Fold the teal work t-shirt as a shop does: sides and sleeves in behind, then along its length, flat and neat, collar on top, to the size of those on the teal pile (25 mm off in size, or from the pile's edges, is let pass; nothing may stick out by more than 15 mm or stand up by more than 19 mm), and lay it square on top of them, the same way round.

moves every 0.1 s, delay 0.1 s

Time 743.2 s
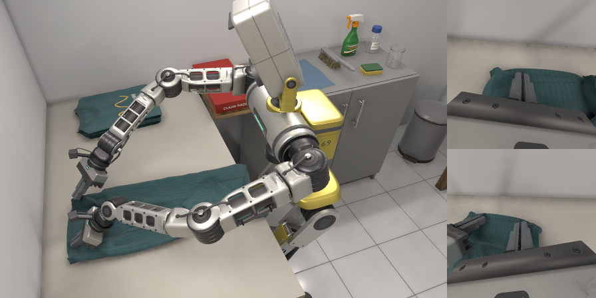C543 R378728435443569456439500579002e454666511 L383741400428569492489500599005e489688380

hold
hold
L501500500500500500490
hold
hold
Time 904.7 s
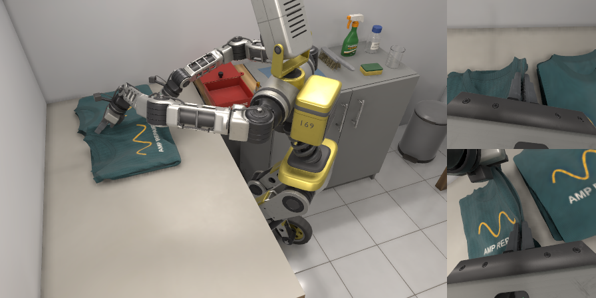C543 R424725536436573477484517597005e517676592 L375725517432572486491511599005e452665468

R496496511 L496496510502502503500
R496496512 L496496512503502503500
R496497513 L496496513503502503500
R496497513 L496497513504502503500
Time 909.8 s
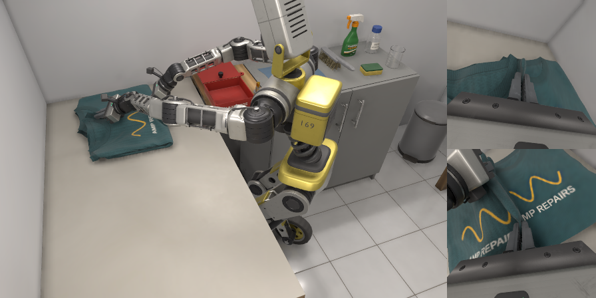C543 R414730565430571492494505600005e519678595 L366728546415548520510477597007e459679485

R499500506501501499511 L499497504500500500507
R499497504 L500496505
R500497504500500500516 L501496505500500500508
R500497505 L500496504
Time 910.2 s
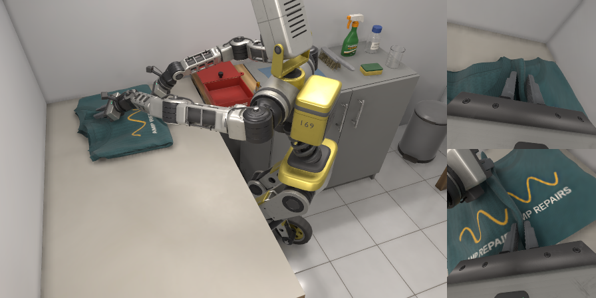C543 R414729568431572493495505600014e519677595 L366727548415548520510477597030e460679487

R500497504 L500495504
R499497502 L500496503
R500496501 L500495501
R500493501 L502493500
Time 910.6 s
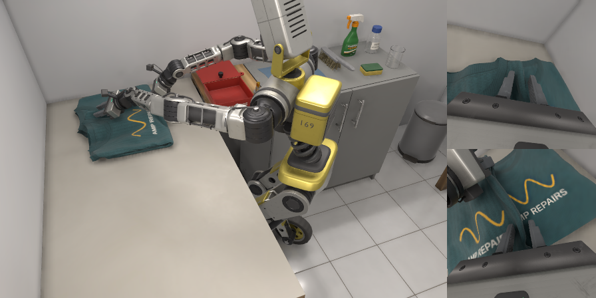C543 R413728569430571492494505600030e519677596 L366725550415548520510477597030e461678488

R501490501500500500503 L502490499500500499503
R501488501 L504486499499499498500
R502486502501500501500 L506483499498499498500
R502483503 L507482498497499498500
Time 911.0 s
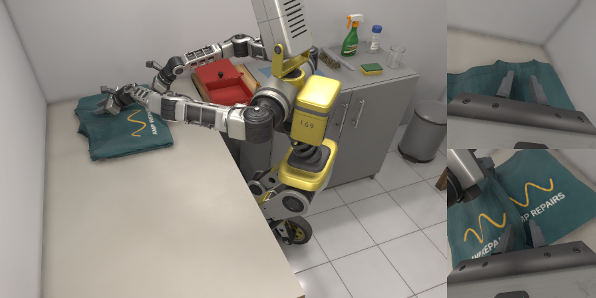C543 R414723570430571493494505600033e520674597 L367720549415550519508477597033e458673485

R502482502501500501505 L508482497497499497500
R502482503501500502500e504488506 L510482496497499496500
R502481504501500502503 L511483495496498496500
R503482504501500502500 L511484495496498496500
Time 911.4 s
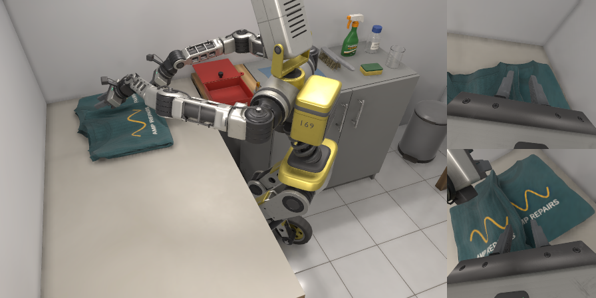C543 R415715571428570494494503600041e522670600 L371712548417554515506482598033e456666481

R503484503502500502500 L511485496496498496500
R502487503502500502500 L509488495497498497500
R501490502501500502500 L507491497498499497500e500488499
R501494501 L504494498498499498500
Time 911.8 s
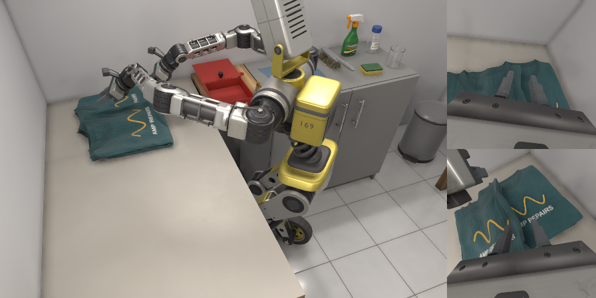C543 R416709572426568496494500600041e524667601 L376706546420559510502487599033e456660479

R501496501500500501503 L503496499
R500498501
hold
hold
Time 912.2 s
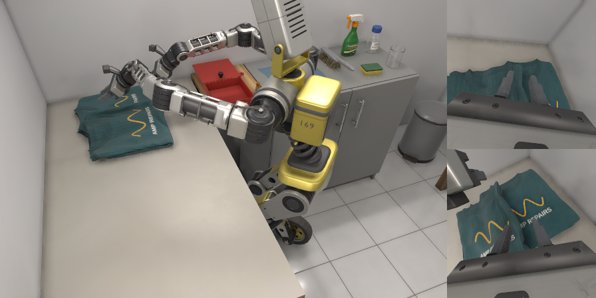C543 R416707573426567496494500600044e524666602 L377704545421560508501488599033e456659479

hold
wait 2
L502500497
L504499492
L505497484
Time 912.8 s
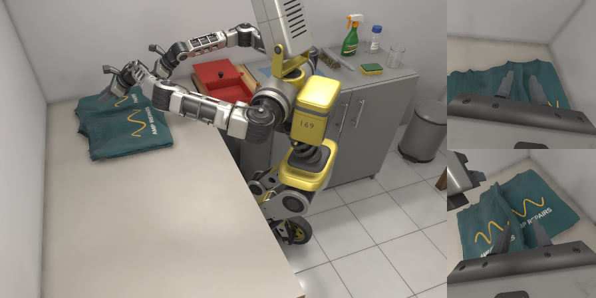C543 R416707573426567496494500600044e524666602 L378704544421560508501488599033e455658477

L508497477501501501500
L511496469502501502500
L514496464502500501500
L515495462502500501500
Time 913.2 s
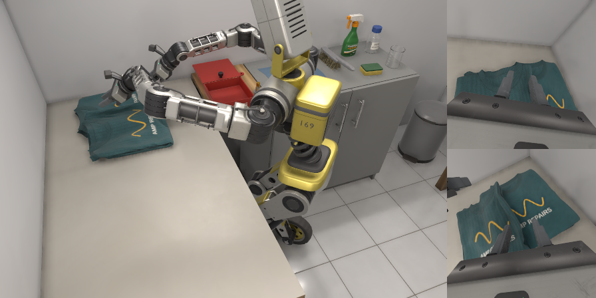C543 R416707573426567496494500600044e524666602 L382702531420558510502486599033e452654460

L515494461502501501500
L515495460502501501500
L514495460501501501500
L514495461501500502500e510495457
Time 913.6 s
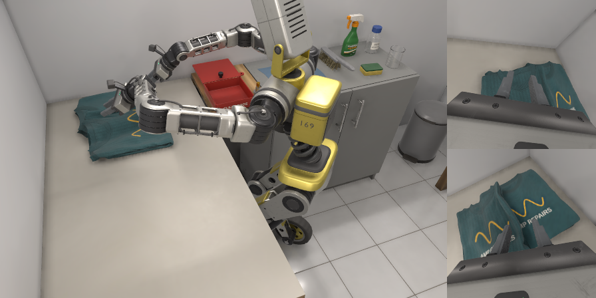C543 R416707573426567496494500600044e524666602 L389700513419556513505483598033e454651439

L514495463502500502500
L512496468
L510497474501500500500
L506498483
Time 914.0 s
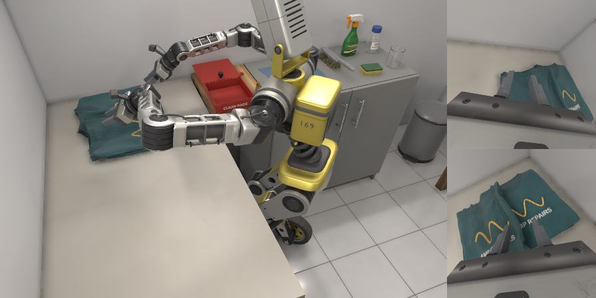C543 R416707573426567496494500600044e524666602 L394698499417554515505481598033e459651423

L503499490500500501500
L501500495
hold
hold
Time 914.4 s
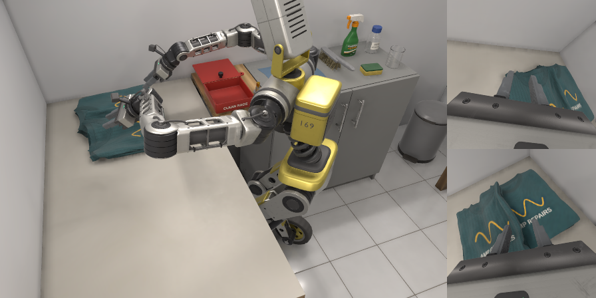C543 R416707573426567496494500600044e524666602 L395698496417554515505481598033e460652420

hold
L500500501
R501500501 L500500502 B500500501
R501500502 B500500503
R501500502 L500500502500501500500 B500500504
R501500502500501500500 L500500503 B500500505
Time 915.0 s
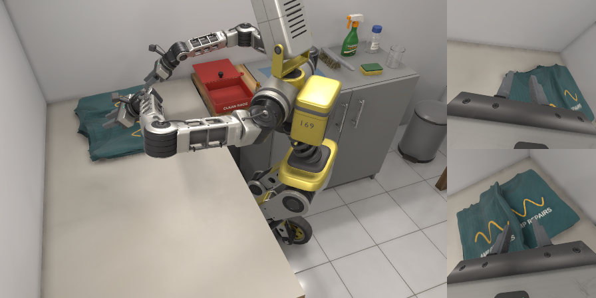C543 R416707572426567495494500600044e524666602 L395698496417554515505481598033e460652420

R502500504 L500500504 B500500506
R503500505500501500500 L500500506500501500500 B500500508
R503500506500501500500 L500500507 B500500509
R504500507500502500500 L500500508500502500500 B500500510
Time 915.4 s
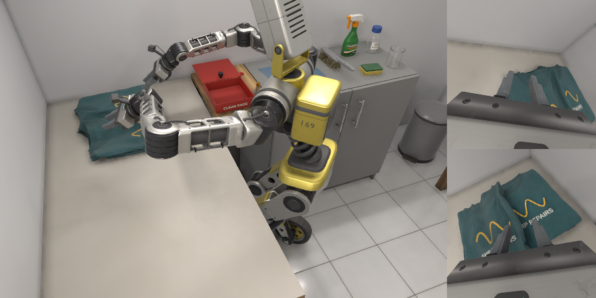C543 R415707571426567495493500600044e522666602 L395698495417554514505481598033e461652419

R505500510 L500500510 B500500512
R505500510500502500500 L500500512500502500500 B500500513
R505500511500502500500 L500500513500502500500 B500500514
R506500513500502500500 L500500514500503500500 B500500514
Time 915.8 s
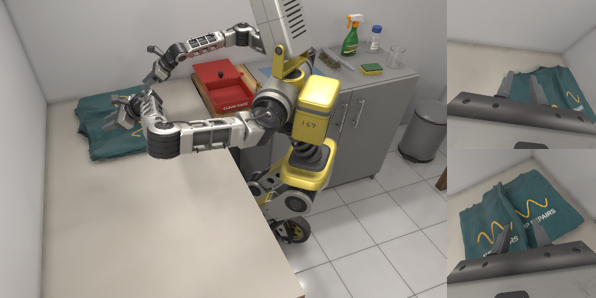C543 R415707570426567494492500600044e521666603 L395698493417554513504481598033e463651419

R507500514500503500500 L500500516500503500500 B500500515
R508500515500503499500 L499500517500503500500 B500500517
R508500516500503499500 L500500518500503500500 B500500518
R508500517500503500500 L500500518500503500500 B500500519
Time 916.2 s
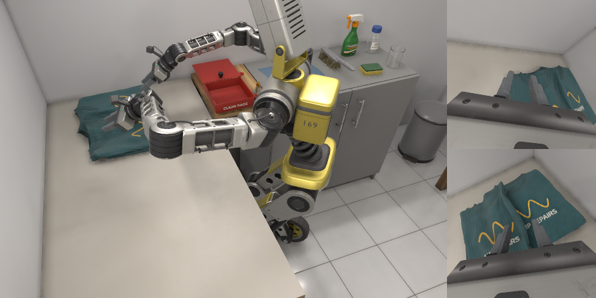C543 R414707569426567494492500600044e519666605 L395698492417554513503481598033e464651418

R509500518500504500500 L500499520500503500500 B500500520
R510500518500504500500 L500500522500504500500e495495514 B500500520
R510500520500504500500 L499500523500504500500 B500500521
R510500521500504500500 L499499524500504500500 B500500521
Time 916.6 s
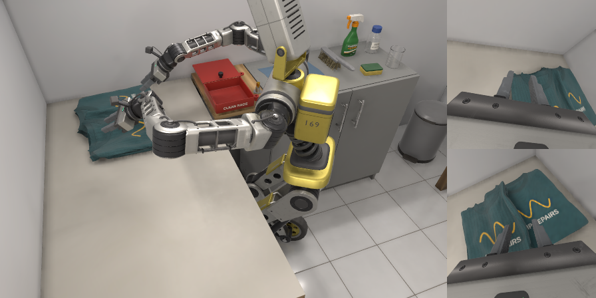C543 R414707568426567493491500600044e517666607 L395698491417554512502481598033e467650419

R510501521500504500500 L500500524500504500500 B500500522
R511500522500504500500 L500500524501505500500 B500500523
R511500522500504500500 L499500525501505500500 B500500523
R511500523500504500500 L499500526500504500500 B500500523
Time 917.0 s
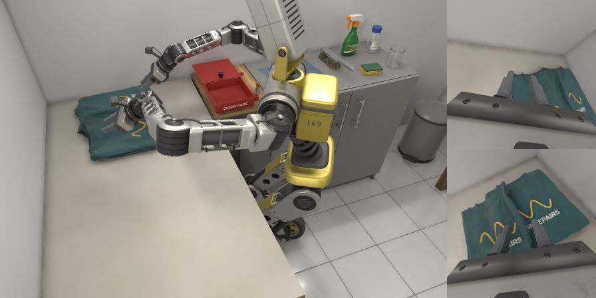C543 R414707567426567493491500600044e515666609 L395698490417554512502480598033e469650419

R511500524500505500500 L500500527500504500500 B500500524
R512500524500505500500e514496511 L500500527500505500500 B500500524
R512500524501505500500 L499500527500505500500 B500500524
R512500525500505500500 L499500527500505500500 B500500524
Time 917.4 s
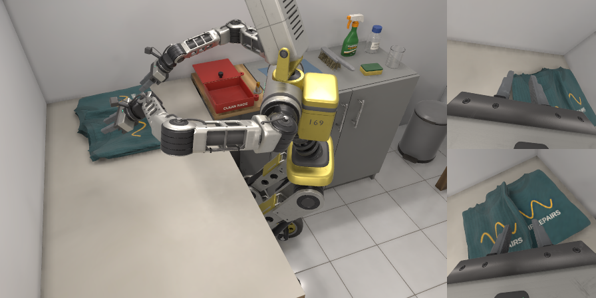C543 R413707567426567493490500600044e513665611 L395698489417554512501481598033e472650420

R512501525500505499500 L500500528500505500500 B500500525
R512500524500504500500 L500500528500505500500 B500500525
R512500524500504500500 L499500528500505500500e495499519 B500500524
R512501525500505500500 L499500528500505500500e495498520 B500500524
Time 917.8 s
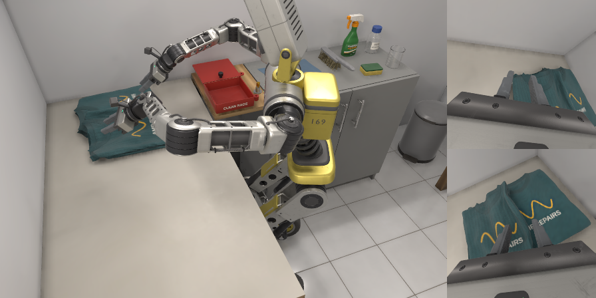C543 R413707566426567492490500599044e512666613 L395698489417554512501481598033e475651421

R512500526500505500500 L499500528500505500500 B500500524
R512500524500505500500 L500500527500505500500 B500500523
R512500524500505500500 L500500528500505500500 B500500523
R511500524500505500500 L499500528500505500500 B500500523
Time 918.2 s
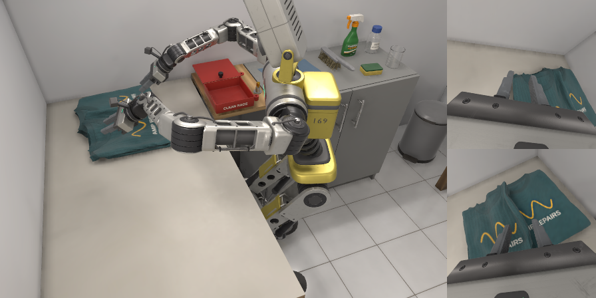C543 R413707566426567493490500600044e511666614 L396698489417554512502481598033e478651423

R511500524500504500500 L499500526500504500500 B500500522
R511500523500504500500 L500500525500504500500 B500500521
R511500522500505500500 L500500526500504500500 B500500520
R511500522500505500500 L499500525500504500500 B500500520
